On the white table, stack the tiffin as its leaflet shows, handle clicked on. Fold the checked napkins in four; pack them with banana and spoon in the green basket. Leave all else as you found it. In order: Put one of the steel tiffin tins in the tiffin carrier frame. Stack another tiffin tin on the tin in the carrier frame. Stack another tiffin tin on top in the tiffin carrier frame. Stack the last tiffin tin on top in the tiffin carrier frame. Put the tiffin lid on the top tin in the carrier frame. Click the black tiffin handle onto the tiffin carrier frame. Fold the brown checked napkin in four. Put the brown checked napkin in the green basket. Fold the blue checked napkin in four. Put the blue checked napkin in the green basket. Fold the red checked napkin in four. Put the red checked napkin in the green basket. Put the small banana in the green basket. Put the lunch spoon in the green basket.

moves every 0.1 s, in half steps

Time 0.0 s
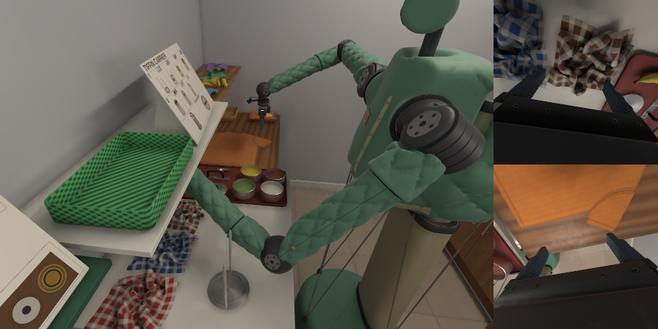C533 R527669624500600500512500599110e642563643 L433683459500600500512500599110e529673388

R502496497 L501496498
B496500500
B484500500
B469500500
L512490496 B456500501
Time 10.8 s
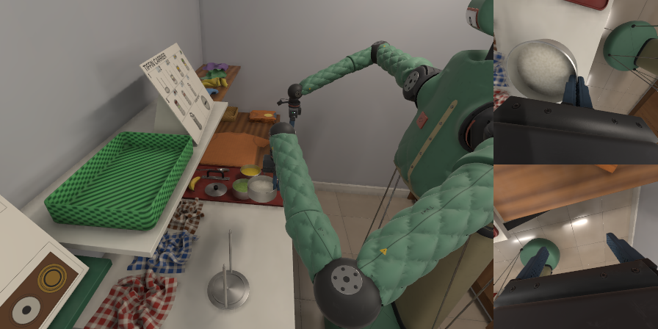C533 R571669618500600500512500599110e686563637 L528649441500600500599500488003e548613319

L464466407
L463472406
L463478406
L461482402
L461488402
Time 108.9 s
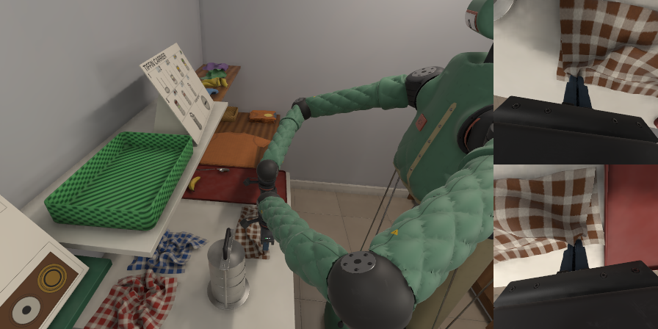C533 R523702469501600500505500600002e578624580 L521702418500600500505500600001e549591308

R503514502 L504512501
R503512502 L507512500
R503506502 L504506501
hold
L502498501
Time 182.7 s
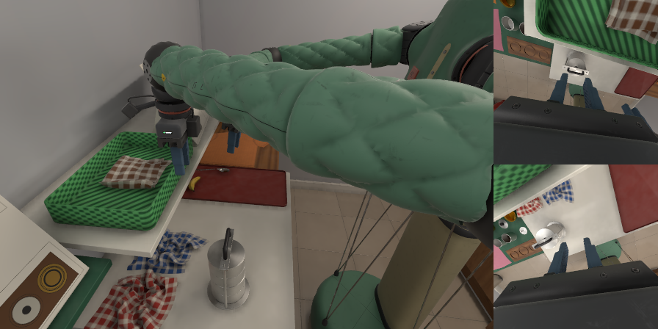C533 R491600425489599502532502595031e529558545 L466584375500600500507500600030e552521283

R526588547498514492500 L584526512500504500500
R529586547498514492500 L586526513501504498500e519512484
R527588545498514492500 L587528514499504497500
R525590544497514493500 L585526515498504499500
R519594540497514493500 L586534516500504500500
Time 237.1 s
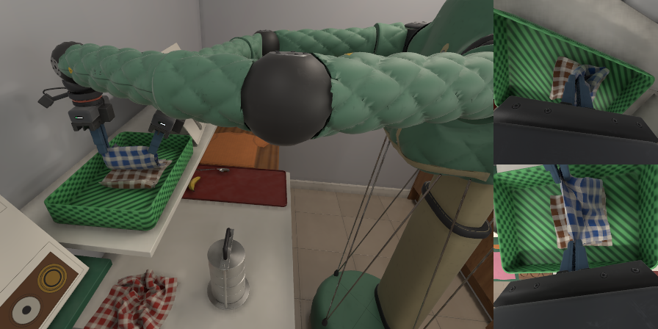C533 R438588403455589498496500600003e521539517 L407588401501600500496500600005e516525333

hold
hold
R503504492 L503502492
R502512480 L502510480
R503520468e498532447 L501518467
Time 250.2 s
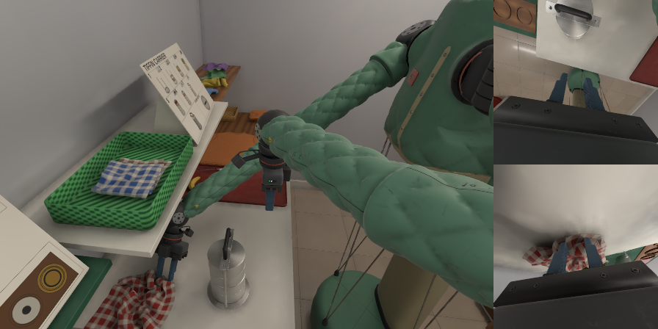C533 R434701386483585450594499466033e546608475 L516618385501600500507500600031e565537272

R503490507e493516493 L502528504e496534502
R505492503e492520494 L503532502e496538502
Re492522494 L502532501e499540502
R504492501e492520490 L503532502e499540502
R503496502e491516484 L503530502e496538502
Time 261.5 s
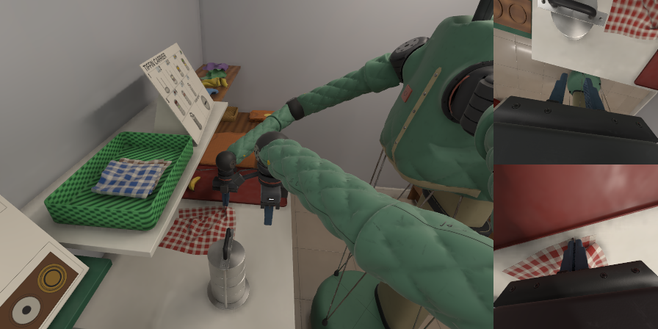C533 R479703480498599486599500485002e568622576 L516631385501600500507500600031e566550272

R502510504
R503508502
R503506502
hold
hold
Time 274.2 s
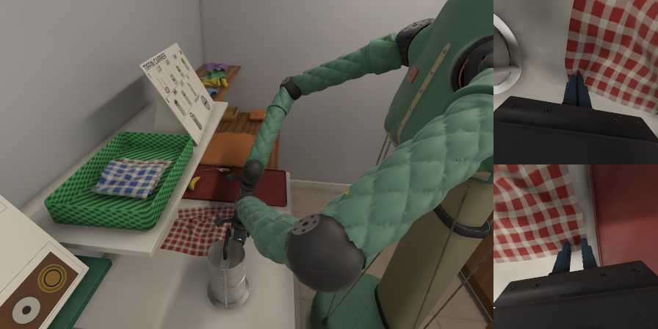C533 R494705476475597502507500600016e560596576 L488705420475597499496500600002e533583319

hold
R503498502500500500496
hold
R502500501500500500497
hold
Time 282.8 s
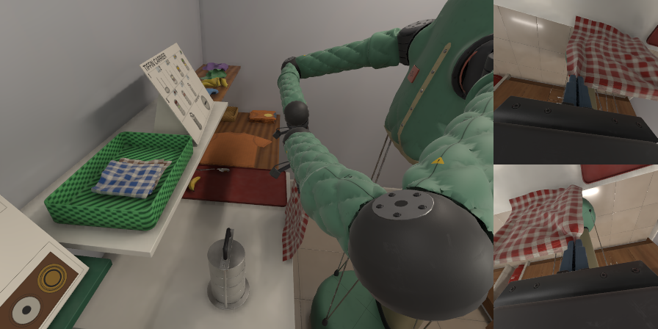C533 R559638465527596496512500599002e561577591 L552638411528596497512499599002e542550293

R559474495498500482500 L558472494496502481500
R556474493498500482500 L558472494496500481500
R548478494499500484500 L548478494499500484500
R537484496499500487500 L535482495498500489500
R522490500 L521488498
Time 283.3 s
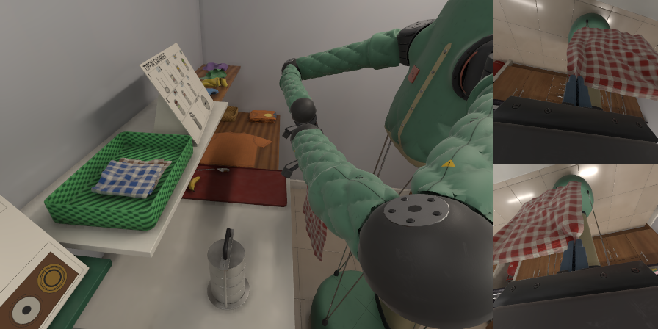C533 R571633464540592495512500599002e562578591 L564633410540591496512499599002e544550291

R509496501
hold
hold
hold
L502498501500500500500
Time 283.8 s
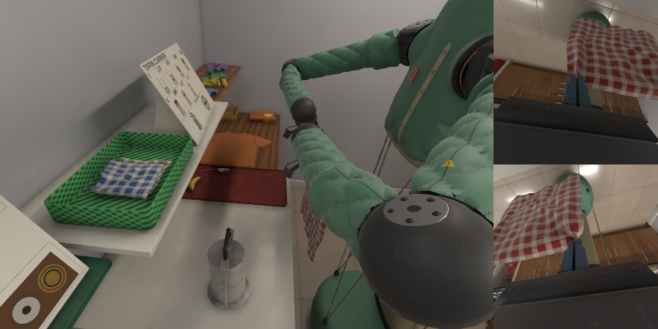C533 R571633464540591495512500599002e562579591 L564633410541591496512500599002e544550291

hold
hold
hold
hold
hold
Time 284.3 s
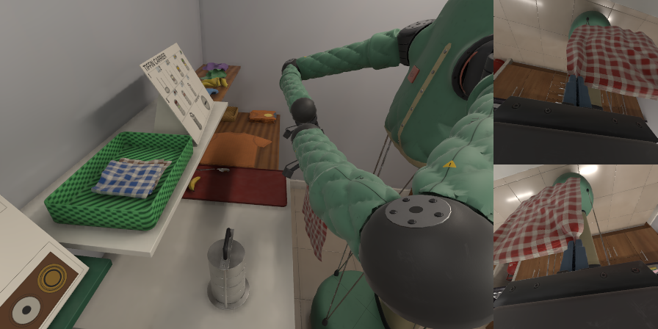C533 R571633464540591495512500599002e562579591 L564633410541591496511499599002e544550291

R501512503 L501512503
R498526503 L498526503
R495546504 L495546504
R491558503501500503500 L492558502501502503500e490520515
R491568503 L492566502499500504500e490526518
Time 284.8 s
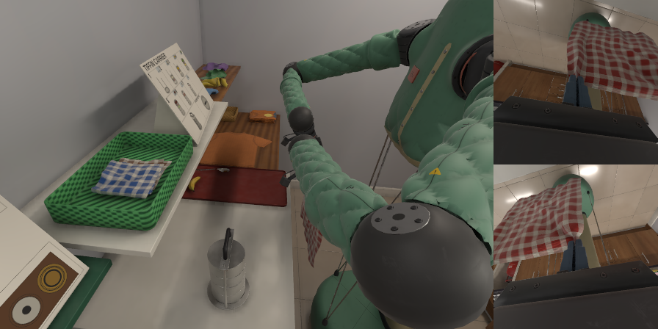C533 R570643464540592495512500599002e564582591 L563643410540591496512499599002e543553292

R491570503501500506500 L491568503499500504500e490530518
R485568504 L485566504499500504500e491534520
R479566505501500506500 L479564505e489530519
R464556507502500508500 L465556505502500508500e489520519
R450544509501500513500 L449546506501500513500e489514516
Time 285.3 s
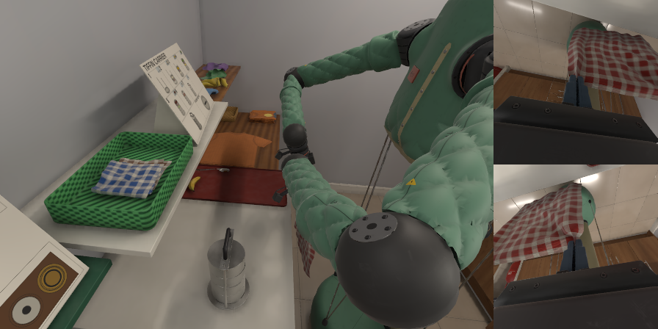C533 R565658464536593496512500599002e566588589 L558658411538593496512499599002e542560296

R439532511503500514500 L437532510501500516500e487510518
R433526512501500516500 L433524512501500516500e485504519
R432520511501500516500 L432520511501500516500
R432520511501500516500 L431518508501502516500
R432520511503500514500 L431518508501502516500
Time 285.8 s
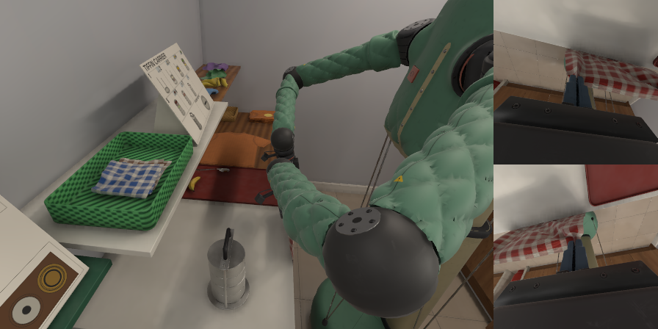C533 R546665467524597497512500599002e564587588 L539665413525597498512499599002e539561299

R429520512501500516500 L430520510501500516500
R430518510501500516500 L430520510501500516500e481502524
R432518511501500516500 L430518510501500516500e481500524
R433516512504500515500 L433516509501500516500e483504525
R433516512504500515500 L434516510501500516500e484506523
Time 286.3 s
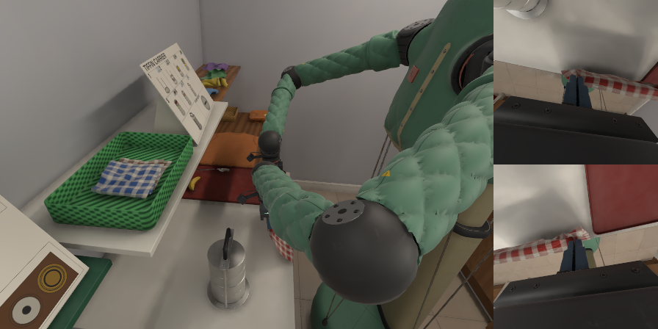C533 R528670469512599499512500599002e561586586 L521670415513599499512499599002e537562303

R434516510501500516500 L435516509501500516500
R434514510501500516500 L433514509501500516500
R434514510501500516500 L435514509501500516500
R437514510501500516500 L435512509501500516500
R436514512501500516500 L435514509501500516500e483508527
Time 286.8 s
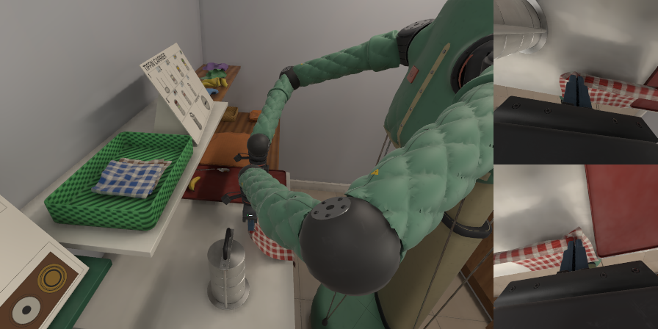C533 R511675471499600500512500599002e559586583 L504675417500600501511499599002e534563307

R436514512503500514500 L435514509501500516500e481506531
R437516510503502514500 L438516508500500514500
R443518509503500514500 L444516507501500513500
R448518508502500511500 L448518508501502513500
R453518509500500510500 L453520509500500510500
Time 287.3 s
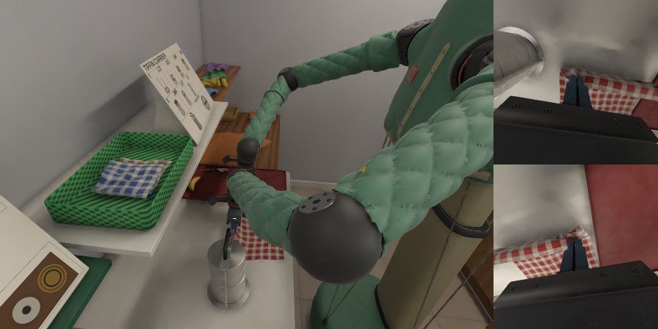C533 R496679473489599501512500599002e557586580 L489680419489599502512499599002e532565311

R455520508500500510500 L454520507500500510500
R454522510500500510500 L454520507500500510500e486516531
R454520510502500508500 L455520505500500510500e484514533
R455518508502500508500 L457520506502500508500e484514533
R464516507502500508500 L465518505500500507500
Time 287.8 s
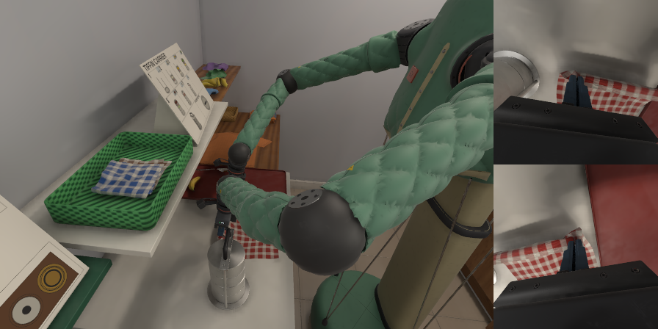C533 R484685474482598502512500599002e555588576 L477686420483598503511499599002e529568316

R474514506502500508500 L472512505500500507500
R485506504 L485506504
hold
hold
L503496499
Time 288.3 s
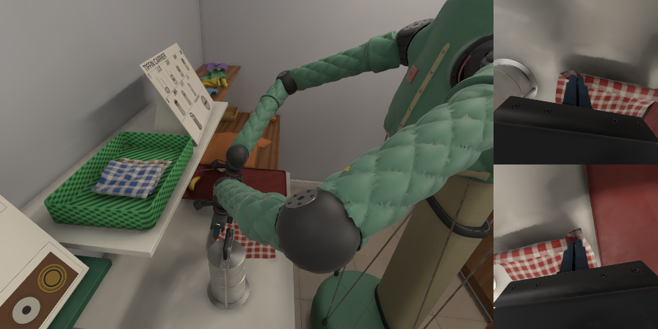C533 R481687475479598502512500599002e554588575 L474687421480598503511499599002e529569318

hold
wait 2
R513502502 L516502499
R524506500500498500500 L530506499499498502500
R537510499501496503500 L546510497
R544512499501496503500 L553510498501496503500
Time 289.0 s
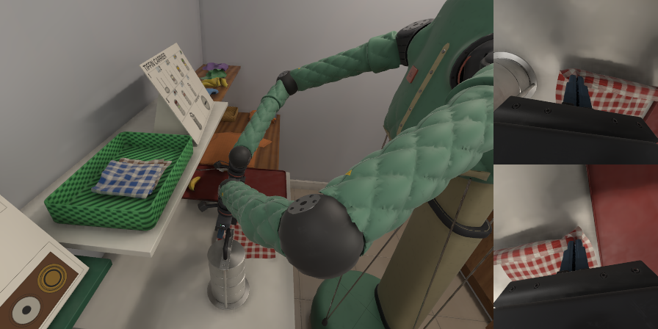C533 R484688474479598502510500599002e556589576 L479689420479598503510500599002e530571317

R552516499501496503500 L558512497501494503500e509520497
R549516500501494503500 L559514495501494503500e508518498
R547514499501494503500 L557514495498496503500e508518498
R547514499501494503500 L558514497499496502500e508520498
R547512499 L554514499499496502500e508520498
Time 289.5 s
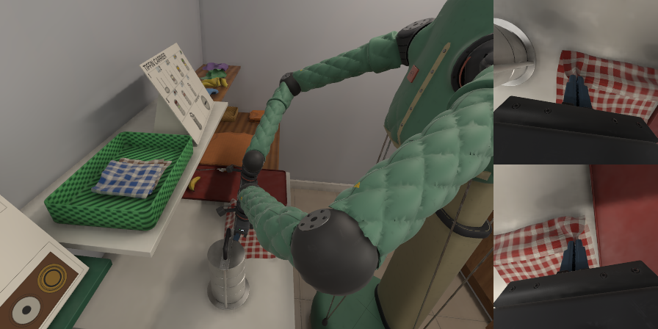C533 R497693473476597501506500600002e560592579 L493693419477597502506500600002e534575313

R545512502502498501500 L552512499499496502500e507520500
R543510501500498500500 L547510499499496502500e507518500
R543510501500496500500 L549510500e507518500
R542508500 L549508500500498500500e507516500
R543510501501498503500 L549508500500498500500e506516502
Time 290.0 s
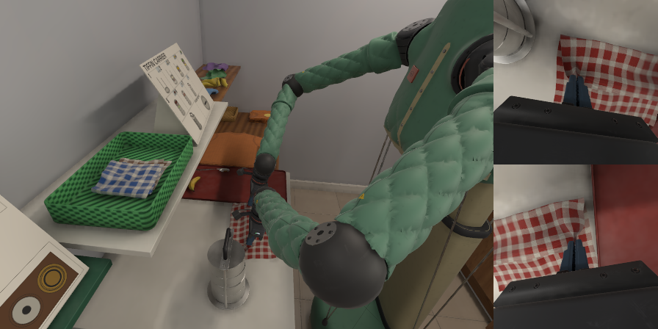C533 R507696473476597501503500600002e564595582 L506696419476597501503499600002e537579311

R542510502501498503500 L547508499499496502500e506518502
R542510502500496500500 L549510500e506518502
R542508502 L548508501499498502500e507520505
R543508501500498500500 L546508500e508518503
R538510502 L542508500500498500500e506516502
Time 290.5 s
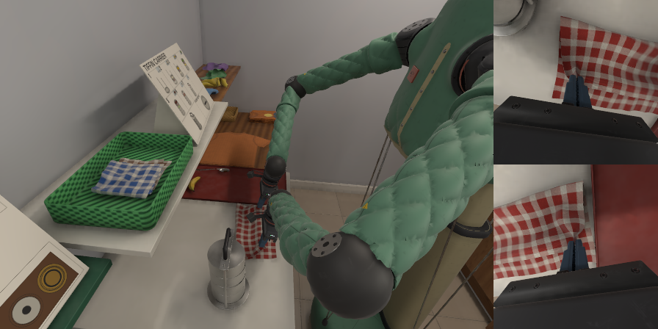C533 R518699473475597500501500600002e567597584 L518699419475597500501500600002e540583310

R533508501502498501500 L536508501e505514503
R526508501 L529506501e503512507
R523506502 L526508501e501510506
R523508502 L523508499e501512506
R520508502 L520506499e501510506
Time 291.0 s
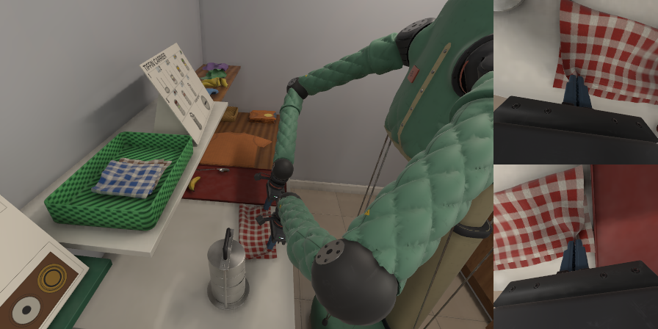C533 R525702473474597500500500600002e570600585 L525702419475597501500499600002e542586309

R513504502 L514502500e498504506
hold
hold
R502498501
R503498499
R506500499 L506502499
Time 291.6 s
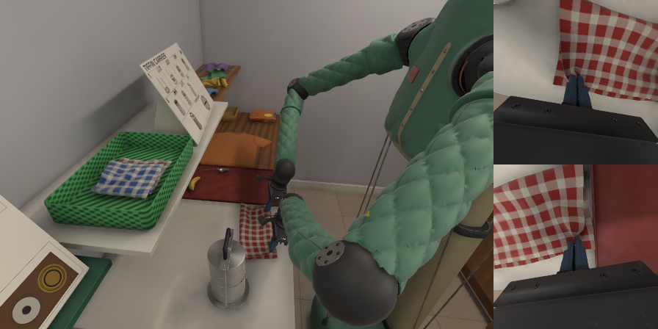C533 R526702473474597500500500600002e570600585 L526702419475597501500499600002e542587309

R509502501 L508506498
R509504501 L510508500
R507504500 L508508498
R504504501 L506508499
R503502502 L503506499
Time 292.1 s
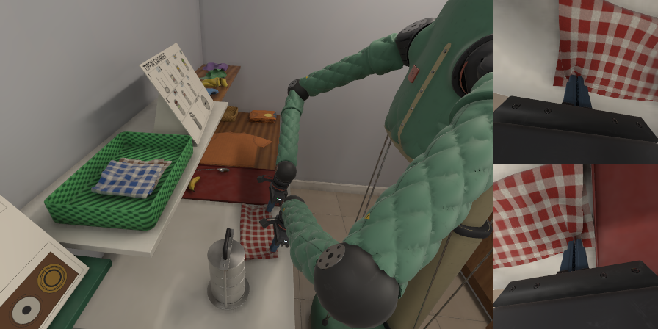C533 R528704473474597500500500600002e571601585 L528705419475597501500499600002e543589310

R502500501
hold
R502498501
hold
R502498501499500502504 L503500499499500502517
L503500492
R502498504500500500522 L503500485500500500530
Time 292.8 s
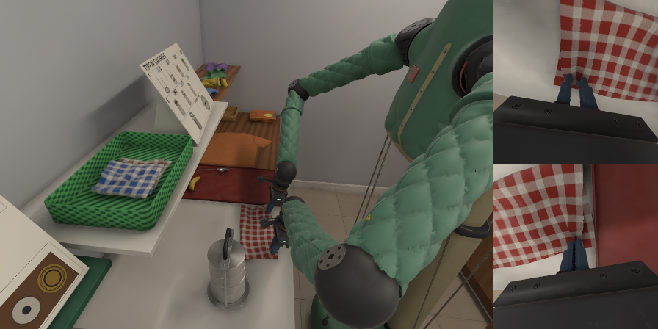C533 R528704473474597500500500600013e571602585 L528705418475597500500500600027e543589309

R502496504 L503500482
R501498506 L503500485
R502498504 L502500490
hold
hold
hold
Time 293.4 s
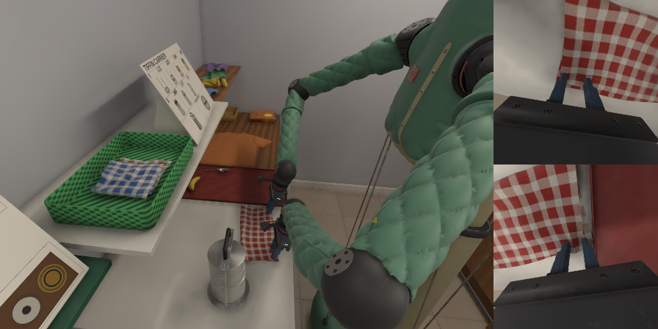C533 R528704474474597500500500600024e572601586 L528705415475597500500500600031e545588307

R502486501 L503488499
R502474501 L503476499e492486502
R502462501 L500462500e490478498
R503460499 L502456501e491478496
R503462499 L502458501e493480495
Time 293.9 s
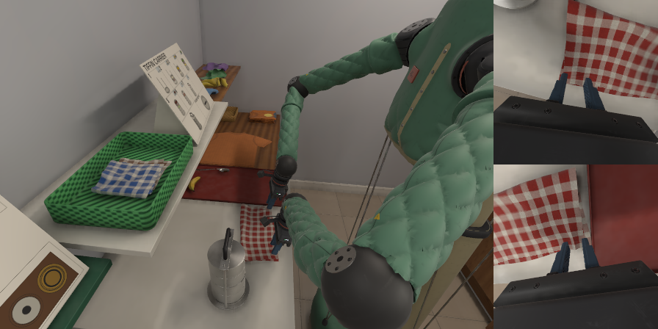C533 R527697474474597500500500600024e571598587 L528698415475597500500499600032e544584305

R503470499 L503468502
R502482501 L502480501
hold
hold
hold
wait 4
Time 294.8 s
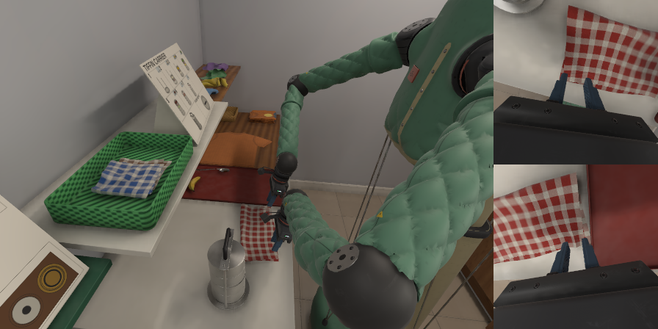C533 R527694474474597500500500600024e570597588 L528695415475597500500500600032e544582304

R503498495500500500503 L492498504501498496500
R504500491500498500508 L480498508501498488503
R505500482 L459498513499498480500
R507500476500498500513 L446498518499498473506
R508500471499498497500 L435496523500498468500e455478547
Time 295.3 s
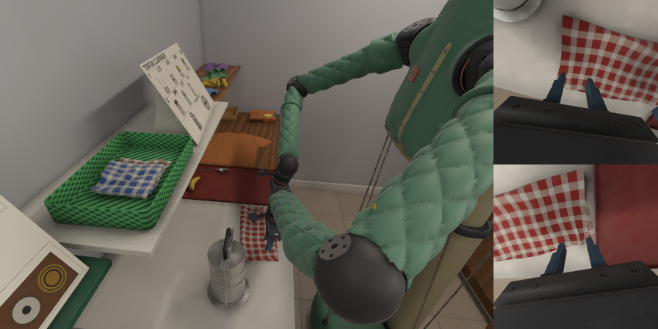C533 R528695470474597500499500600038e569598585 L520695418488599500498500600038e540580308

R507502473499498497506 L435496523499498466500e455480551
R508502471500496500500 L441496529501498467500e459492556
R508502471500496500500 L450500534503496468500e466506559
R507506461 L463504540502498477500
R504512452 L474508545500500486503
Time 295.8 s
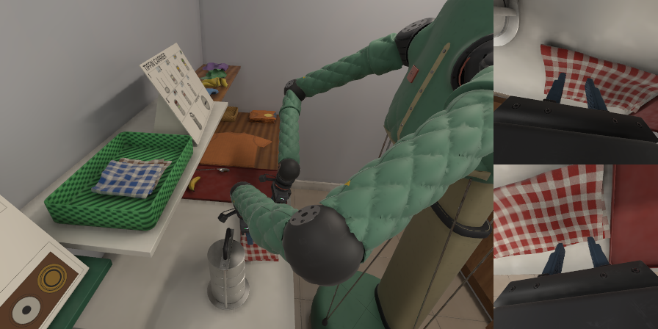C533 R529696463476597499496500600044e566601579 L506695424514599501496499600038e531578320

R504518445499500497500 L482512551498500492500
R503516446 L486514551500500493500
R502518448 L491516555500500493500
R503516451500500500500 L491516552500500493500e482526565
R502514458 L491510548501500496500e483520559
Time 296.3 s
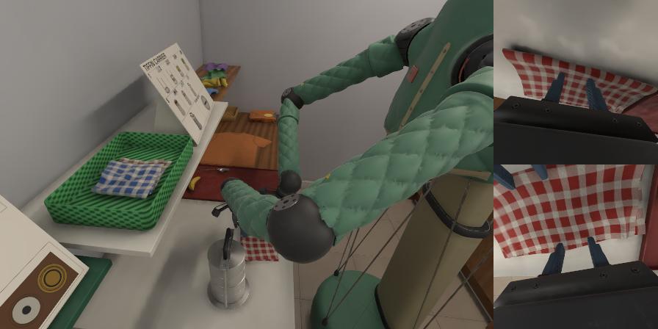C533 R530701448477597499496500600044e561607566 L501700438523597501496500600041e526584334

R502508470 L493506534499500497500
R501504484500500500500 L499502519499500497500
hold
hold
hold
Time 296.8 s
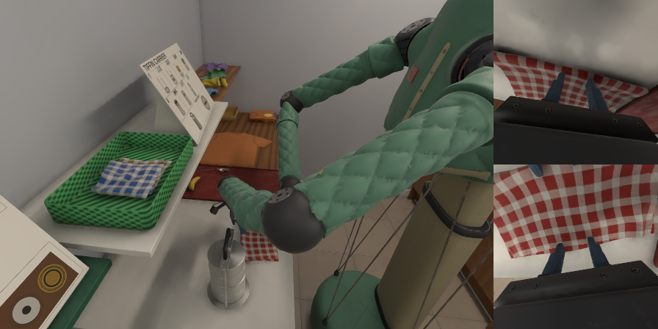C533 R530703444477597499496500600044e560609562 L500701443525597501496500600041e525585339

R502502504 L502506501
R501506506 L502514501
R502508504 L503514502
R502506504 L503510502500500500497
R503504502 L502508501
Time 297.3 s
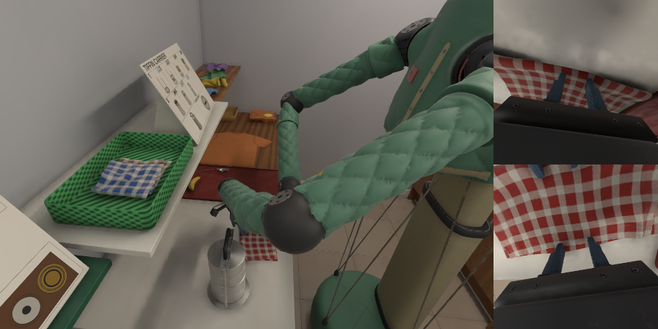C533 R529705445477597499496500600044e560610562 L500704443525597501496500600038e525587340

R502502501 L503506499
hold
R502500501
L502500501
L502500501500500500503
hold
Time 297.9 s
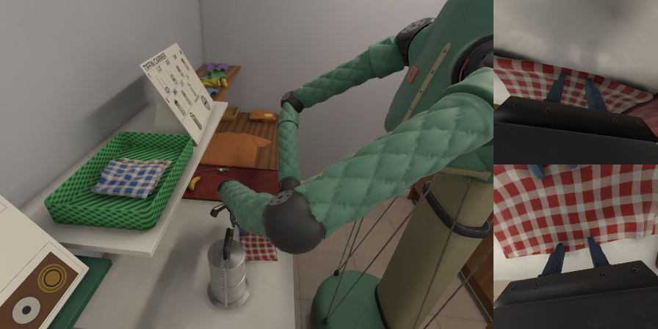C533 R530705445477597499496500600044e561610562 L500705443525597501496500600039e525587340

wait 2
R502498501
R502496501
R500494500
hold
R498496499
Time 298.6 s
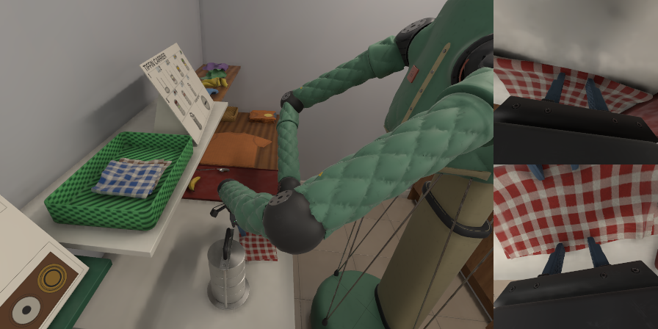C533 R529705445477597499496500600044e560610562 L500705443525597501496500600040e525587340

R499500502
R499500502
R502502501
hold
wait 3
R502500501500500500494 L503500499499500502495
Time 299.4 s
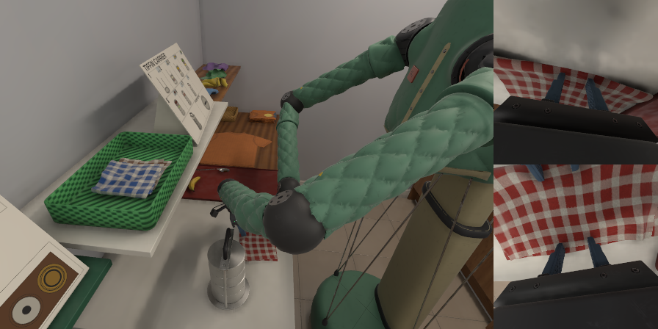C533 R529705445477597499496500600044e560610562 L500705443525597501496500600040e525587340

hold
hold
hold
R503500499500500500496 L504500501500500500496
hold
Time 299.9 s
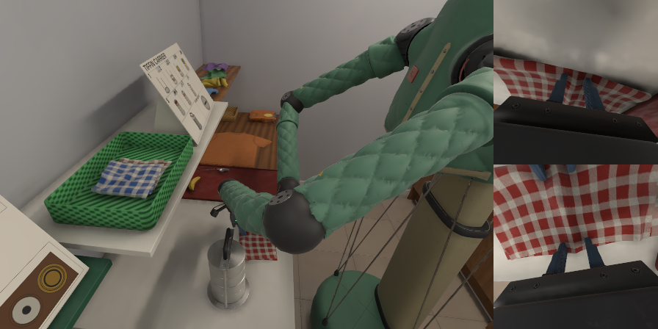C533 R529705445478597499496500600035e560610562 L500705443525597501496500600032e525587340

hold
hold
R502500501500500500496 L502500501500500500496
hold
hold
hold
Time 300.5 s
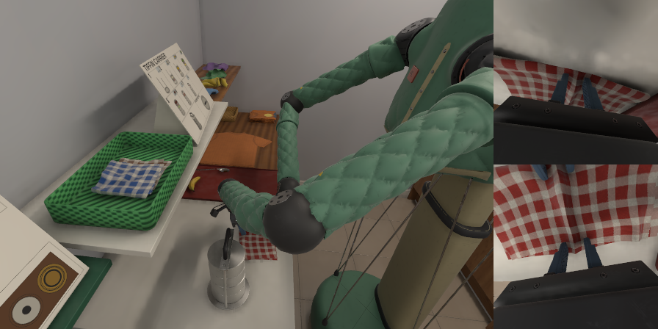C533 R529705445478597499497500600031e560610562 L500705443525597501496500600028e525587340

R502500501500500500495 L504500501500500500496
hold
hold
hold
R503500502500500500496 L503500499500500500496
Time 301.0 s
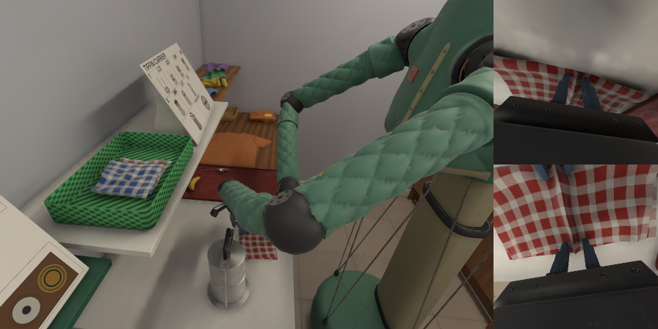C533 R529705445478598499497500600022e560610562 L500705443525597501496500600020e525587340

hold
hold
R503500499 L503500502
R503500499500500500495 L503500502500500500495
hold
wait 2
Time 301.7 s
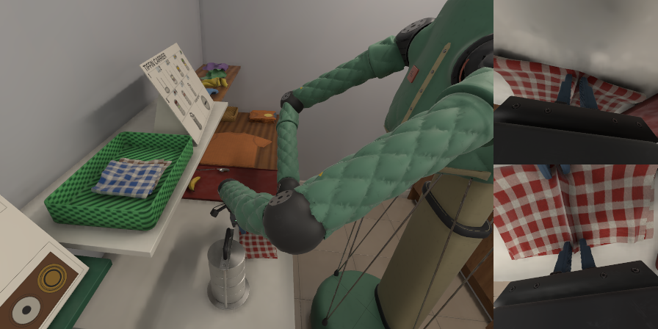C533 R529705444478598499497500600017e560610562 L500705443525597501496500600016e525587340

R502500501499500502496 L503500499500500500496
hold
hold
L503500502
R503500502500500500496 L503500502500500500497
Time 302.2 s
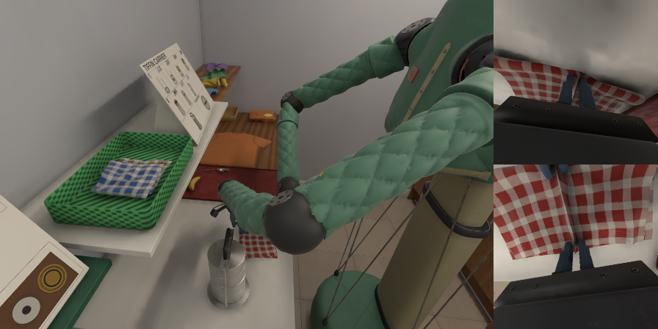C533 R529705445477597499497500600013e560610562 L500705443525597501496500600012e525587340

hold
hold
hold
R502500501500500500495 L502500501500500500495
hold
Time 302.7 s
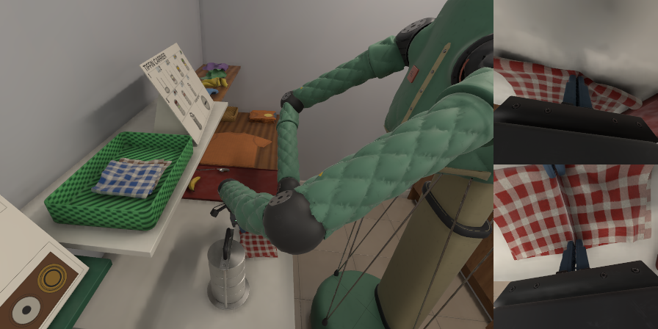C533 R529705445477597499497500600004e560610562 L500705443525597501496500600002e525587340

L503500499
hold
hold
L503500499500500500490
hold
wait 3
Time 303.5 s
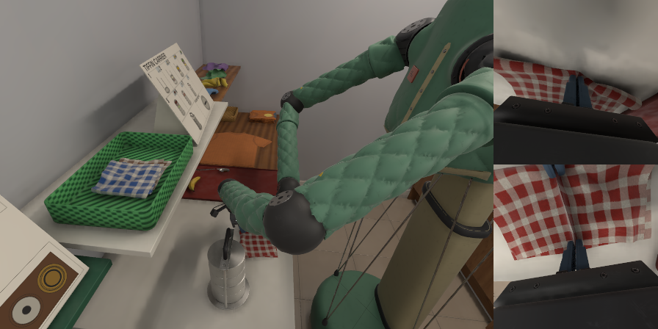C533 R529705445478597499497500600004e560610562 L500705443525597501496500600002e525587340

R503488499 L502490501
R503478499500498500500 L502478501
R502468501 L501466503500498500500e492486504
R503462502 L501462503
R503456499 L501454503
